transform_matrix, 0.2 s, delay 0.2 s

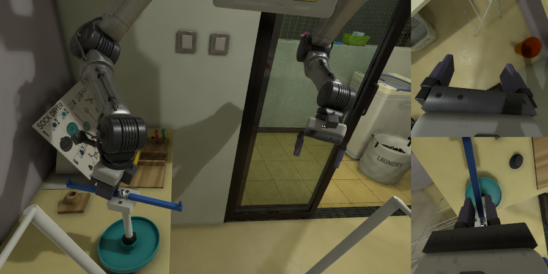R 411 -311 225, 1 -34 -94, -100 -2 0, 23. L 196 198 274, 48 -12 -87, -42 -90 -11, 94. Base. Camera 777 -31 645, -84 -13 -53, -20 98 8
right matrix: 0.022 -1.000 0.007 0.411 -0.941 -0.023 -0.337 -0.311 0.338 0.001 -0.941 0.225; gripper: 0.023
left matrix: 0.770 -0.416 0.484 0.196 -0.414 -0.903 -0.116 0.198 0.486 -0.111 -0.867 0.274; gripper: 0.094
base: 0.000 0.000 0.000

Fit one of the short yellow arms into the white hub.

right matrix: 0.005 -1.000 0.001 0.405 -0.941 -0.006 -0.338 -0.314 0.338 0.001 -0.941 0.252; gripper: 0.028
